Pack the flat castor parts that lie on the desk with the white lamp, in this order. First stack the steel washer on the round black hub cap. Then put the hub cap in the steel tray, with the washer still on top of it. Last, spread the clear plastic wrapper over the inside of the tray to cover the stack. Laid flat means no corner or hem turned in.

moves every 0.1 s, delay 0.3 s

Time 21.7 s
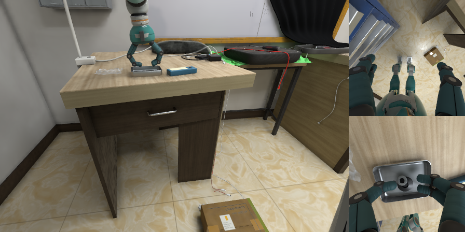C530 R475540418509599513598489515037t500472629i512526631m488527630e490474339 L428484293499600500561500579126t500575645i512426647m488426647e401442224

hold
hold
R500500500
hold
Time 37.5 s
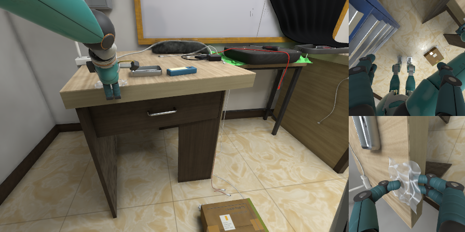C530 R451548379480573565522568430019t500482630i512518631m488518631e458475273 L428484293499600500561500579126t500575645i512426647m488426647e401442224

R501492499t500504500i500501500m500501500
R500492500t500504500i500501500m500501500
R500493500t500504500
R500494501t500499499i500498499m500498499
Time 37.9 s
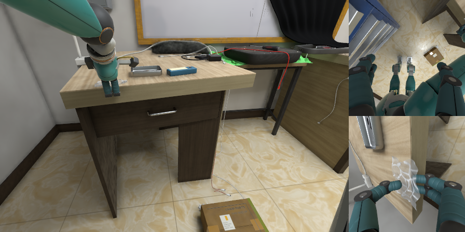C530 R451545378480573565522568430018t500482630i512518631m488518631e458474272 L428484293499600500561500579126t500575645i512426647m488426647e401442224

R500495502t500500499i500496499m500496499
Rt500501500i500495500m500495500
Ri500495500
Rt500499500i500500501m500500501
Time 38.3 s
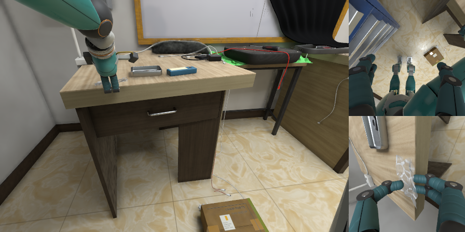C530 R451542378480573566522569430016t500485629i512518631m488518630e457472271 L428484293499600500561500579126t500575645i512426647m488426647e401442224

Rt500501499i500499499m500499499
Rt500499500i500499500m500500501
Rt500501499i500498499m500498499
Rt500503499i500497499m500497499
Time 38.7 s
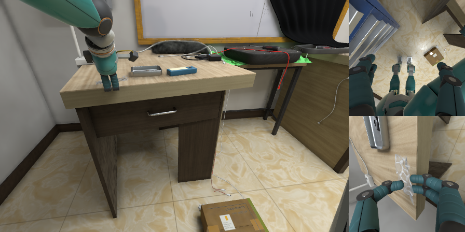C530 R451542378480573565522568430012t500485629i512514631m488515631e457471272 L428484293499600500561500579126t500575645i512426647m488426647e401442224

Rt500504498i500496498m500496498
Rt500500504i500500501m500499501
Rt500503503
hold
Rt500502502
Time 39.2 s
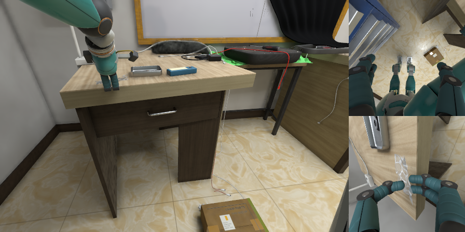C530 R451542378480573565522568430005t500488628i512510629m488511629e457471272 L428484293499600500561500579126t500575645i512426647m488426647e401442224

Rt500503503
hold
Rt500503503
hold
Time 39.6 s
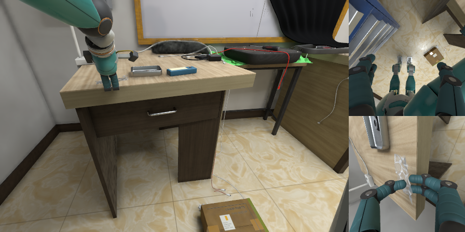C530 R451542378480573565522568430004t500490632i512512631m488512631e457471272 L428484293499600500561500579126t500575645i512426647m488426647e401442224

Rt500503502
Rt500503502
Rt500504501
hold
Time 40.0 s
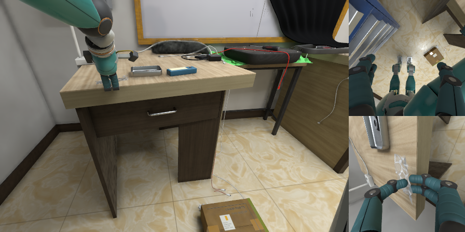C530 R451542378480573565522568430001t500493635i512512631m488512631e457471272 L428484293499600500561500579126t500575645i512426647m488426647e401442224

hold
hold
hold
hold
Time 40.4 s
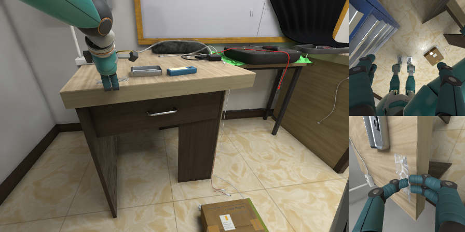C530 R451542378480573565522568430000t500497637i512512631m488512631e457471272 L428484293499600500561500579126t500575645i512426647m488426647e401442224

R499494502
R498488505e499487505
R497481508
R497477510
R500473516499501500500
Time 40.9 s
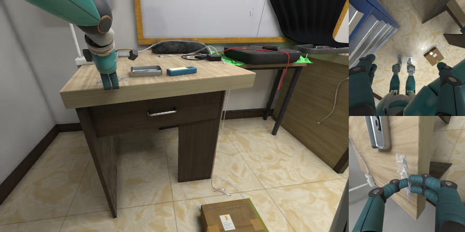C530 R451540379480573566522569431000t500498637i512512631m488512631e457471272 L428484293499600500561500579126t500575645i512426647m488426647e401442224

R505473523499502500500
R513479533500503500500e502484530
R521488539e504494537
R526495542500502500500e505510538
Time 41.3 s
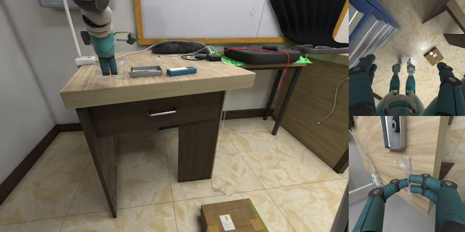C530 R451530385481573565521568430000t500498637i512512631m488512631e457463276 L428484292499600501561500579126t500575645i512426647m488426647e401442224

R527499542500503500500
R526502538500503500500
R523499536501502501500
R519500529e511503530
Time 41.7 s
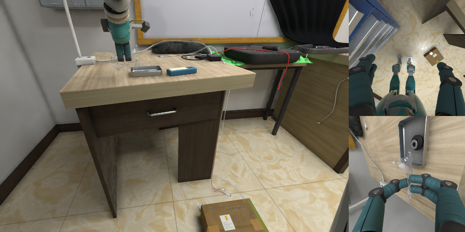C530 R460526401483574566519568429000t500498637i512512631m488512631e459460290 L428484293499600501561500579126t500575645i512426647m488426647e401442224

R516500524501501500500e510501524
R512500518501502500500
R509502513
R505500507
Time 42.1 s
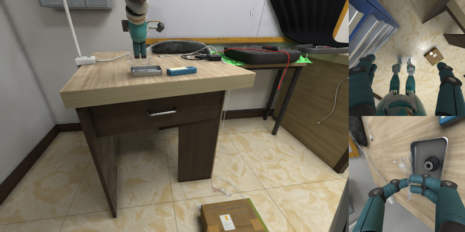C530 R469525415484573566516568429000t500498637i512512631m488512631e463463305 L428484293499600501561500579126t500575645i512426647m488426647e401442224

R502500503
hold
hold
hold
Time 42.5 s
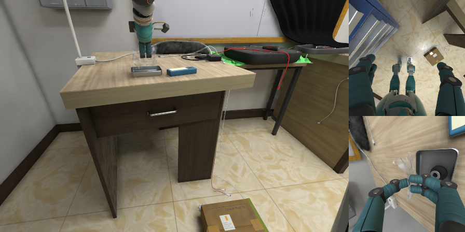C530 R473526420486573567515569429000t500498637i512512631m488512631e466465311 L428484293499600500561500579126t500575645i512426647m488426647e401442224

hold
R500499498500499500500
R499498495500498500500
R499499492500497500500
R499500491500497500500
R500503492500497500500
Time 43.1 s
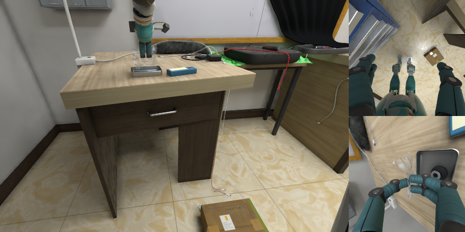C530 R473526420485573567516569429000t500498637i512512631m488512631e466465311 L428484293499600500561500579126t500575645i512426647m488426647e401442224

R500504494500497500500
R500505497
R500503499
hold
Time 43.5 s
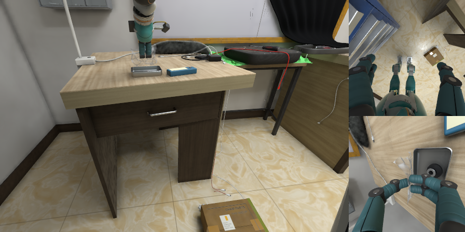C530 R473526417482573566519569430000t500498637i512512631m488512631e465465308 L428484292499600500561500579126t500575645i512426647m488426647e401442224

hold
hold
R502500499
R503500497500501500500
R503501497
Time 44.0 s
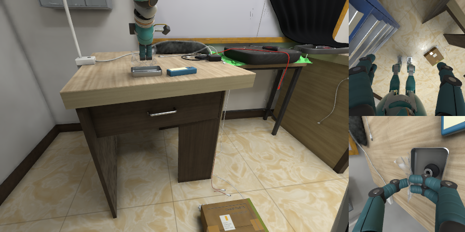C530 R473527416481573566520569430000t500498637i512512631m488512631e464466308 L428484292499600500561500579126t500575645i512426647m488426647e401442224

R502503498500501500500
R502505499
R501506499e500499501
R500505499e500499501
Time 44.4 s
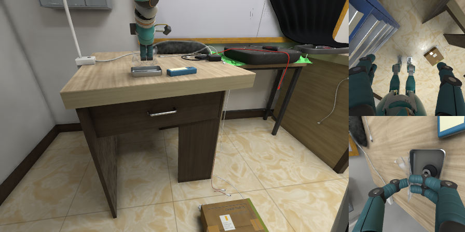C530 R474528415482573566519569430000t500498637i512512631m488512631e464466307 L428484292499600500561500579126t500575645i512426647m488426647e401442224

R500504499
hold
hold
hold
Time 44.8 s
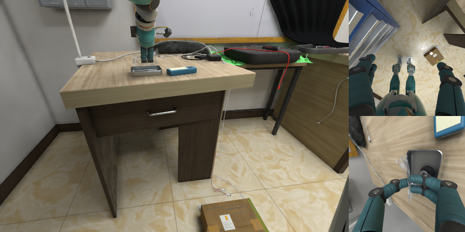C530 R474530414482573566519569430000t500498637i512512631m488512631e464466307 L428484293499600500561500579126t500575645i512426647m488426647e401442224

R500500498500502500500
R500499496500503500500
R500499495500503500500
R501500496500503500500
R501501497
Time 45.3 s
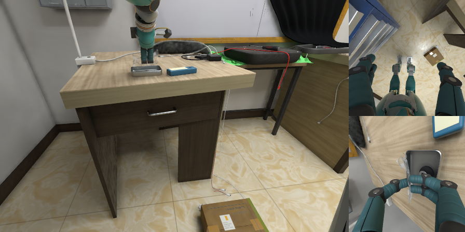C530 R474530414483573566518569430000t500498637i512512631m488512631e464467307 L428484293499600500561500579126t500575645i512426647m488426647e401442224

R500502498499501500500
hold
hold
hold
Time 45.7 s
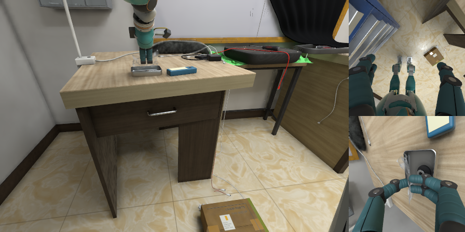C530 R474530412486573567515569429000t500498637i512512631m488512631e463466305 L428484293499600500561500579126t500575645i512426647m488426647e401442224

hold
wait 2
R500498503500498500500
R499497506500497500500
R498498507500496500500
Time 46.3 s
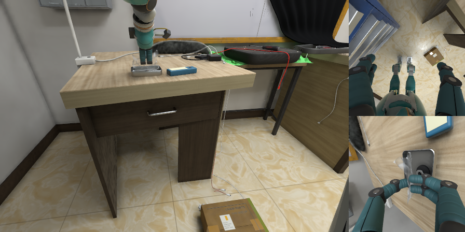C530 R474530412486573567515568428000t500498637i512512631m488512631e463466305 L428484293499600500561500579126t500575645i512426647m488426647e401442224

R499499507501496500500
R499501505
R499504502500499500500
R500506499
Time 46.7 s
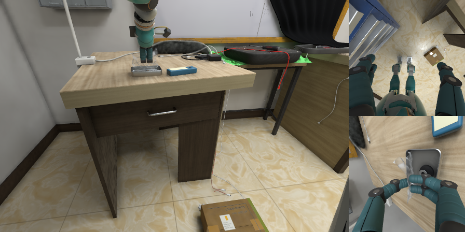C530 R474529414483573566518568429000t500498637i512512631m488512631e464466307 L428484293499600500561500579126t500575645i512426647m488426647e401442224

R501508497
R501507496
R501506497
R501504498
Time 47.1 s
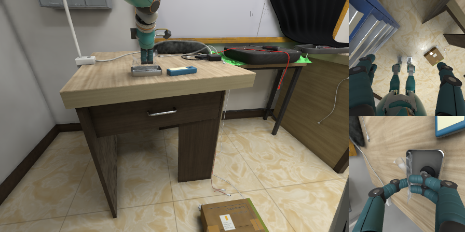C530 R474531415482573566519568430000t500498637i512512631m488512631e464468308 L428484293499600500561500579126t500575645i512426647m488426647e401442224

hold
hold
hold
R500502499
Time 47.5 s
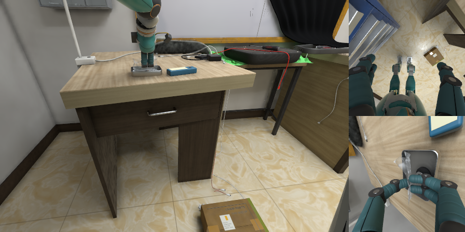C530 R474534414482573566519568430000t500498637i512512631m488512631e464470307 L428484293499600500561500579126t500575645i512426647m488426647e401442224

R499504497
R499504497
R500503498
hold
R500501499
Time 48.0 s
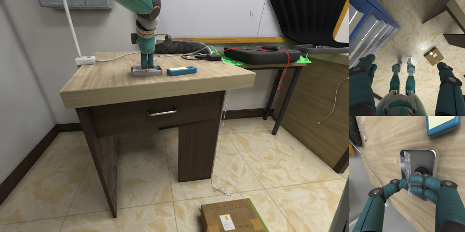C530 R474535413482573566519568430000t500498637i512512631m488512631e464470306 L428484293499600500561500579126t500575645i512426647m488426647e401442224

hold
hold
hold
R500500501t500489494
Rt500484494i500506500m500506500
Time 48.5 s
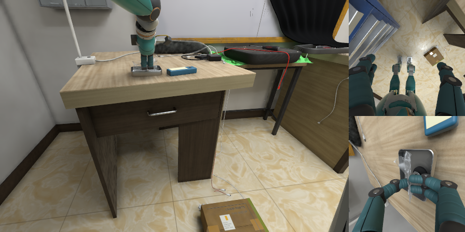C530 R474535412482573566519568430000t500498637i512512631m488512631e464471306 L428484293499600500561500579126t500575645i512426647m488426647e401442224

Rt500485495
R500499500t500492497
R500498498
R501498495
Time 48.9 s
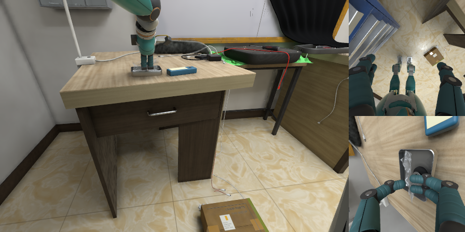C530 R474535413482573566519568430011t500486631i512514631m488515631e464471306 L428484293499600500561500579126t500575645i512426647m488426647e401442224

R502499491e497496494
R502499489
R503499487
R504500484
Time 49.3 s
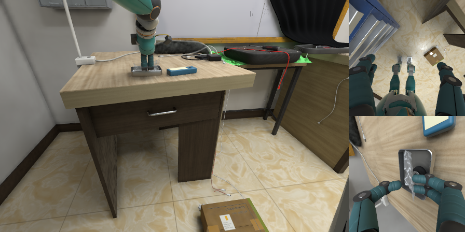C530 R474535411482573566519568430019t500481629i512518631m488518631e463471305 L428484293499600500561500579126t500575645i512426647m488426647e401442224

R504499481
R504496479
R504486482
R503476487e496480488
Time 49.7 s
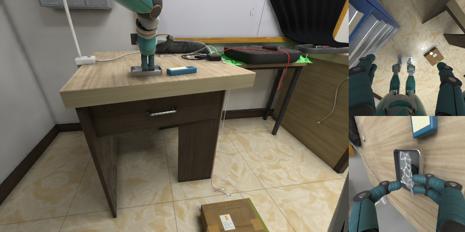C530 R475534405482573566519568430019t500481629i512518631m488518631e462470301 L428484293499600500561500579126t500575645i512426647m488426647e401442224

R502471492e498475493
R501470494e499476494
R501472495e499480493
R501475496e500482495
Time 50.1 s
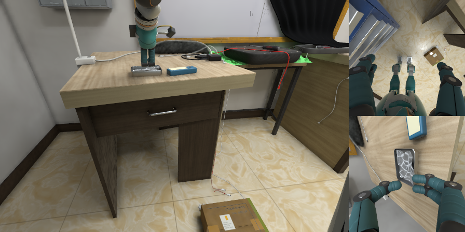C530 R477527398482573566519569430019t500481629i512518631m488518631e459466294 L428484293499600500561500579126t500575645i512426647m488426647e401442224

R501479497
R501483498
R500491499
hold
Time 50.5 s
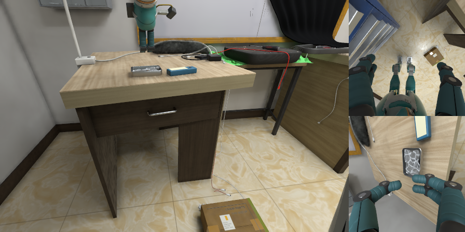C530 R477515396482573566519569430019t500481629i512518631m488518631e459457291 L428484293499600500561500579126t500575645i512426647m488426647e401442224

R500500500
hold
hold
hold
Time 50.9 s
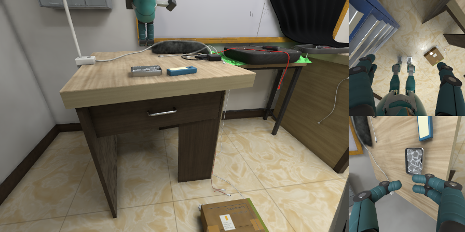C530 R477512396482573566519568430019t500481629i512518631m488518631e459454290 L428484293499600500561500579126t500575645i512426647m488426647e401442224

hold
hold
hold
hold
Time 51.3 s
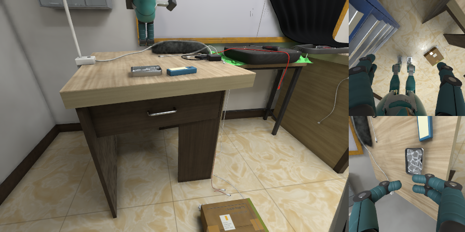C530 R477512395482573566519568430019t500481629i512518631m488518631e459454290 L428484293499600500561500579126t500575645i512426647m488426647e401442224

hold
hold
hold
hold
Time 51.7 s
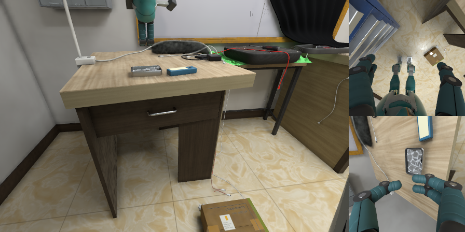C530 R477512395482573566519568430019t500481629i512518631m488518631e459454290 L428484293499600500561500579126t500575645i512426647m488426647e401442224

done
